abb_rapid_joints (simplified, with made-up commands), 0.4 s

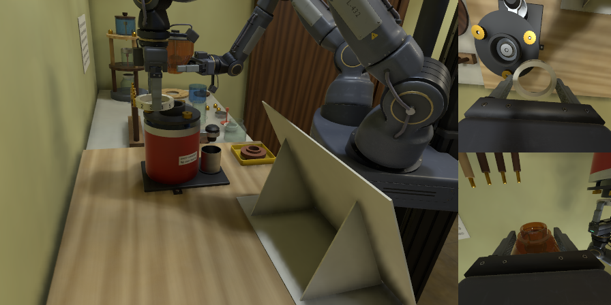R joints 18 44 -11 100 -67 -69 20, 620 -246 262, 82 57 0, -57 82 0, 79. L joints -25 53 -21 60 -3 72 32, 599 100 249, 1 0 -100, -34 94 0, 87. Torso joints 534. Base. Camera 406 836 470, 1 -91 -42, -100 -5 7
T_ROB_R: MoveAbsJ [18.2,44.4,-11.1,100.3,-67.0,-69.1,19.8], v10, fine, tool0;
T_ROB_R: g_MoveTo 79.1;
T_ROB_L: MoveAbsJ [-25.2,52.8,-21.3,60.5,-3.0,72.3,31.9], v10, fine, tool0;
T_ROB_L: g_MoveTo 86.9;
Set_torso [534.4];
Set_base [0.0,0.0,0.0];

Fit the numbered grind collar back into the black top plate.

T_ROB_R: g_MoveTo 77.4;
T_ROB_L: MoveAbsJ [-32.4,55.4,-20.3,61.9,-2.4,71.0,39.9], v300, fine, tool0;
T_ROB_L: g_MoveTo 81.0;
